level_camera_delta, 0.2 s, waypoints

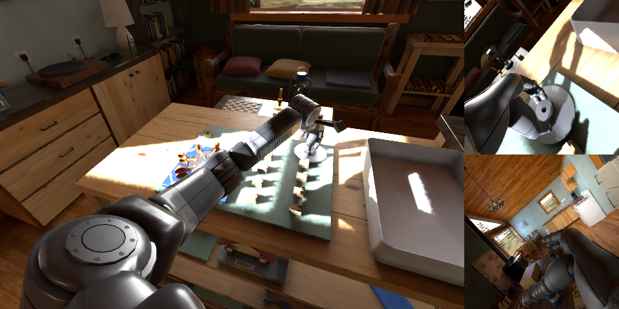R 493 -65 -123, 73 9 68, 68 -23 -70, 96, tips 15 -12 123, 21 106 124, 4 106 125, -13 107 122, -28 104 102. L 262 504 625, 0 100 0, -63 0 -78, 36, tips 15 -20 124, 23 -71 126, 7 -71 125, -10 -40 66, -21 -39 60. Base. Head 49 38. Camera 535, -3 64 77, 100 4 0

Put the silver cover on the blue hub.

R500500500 L500500500500500500484t500497500i500506500m500499500r500500500l500500500 E500500
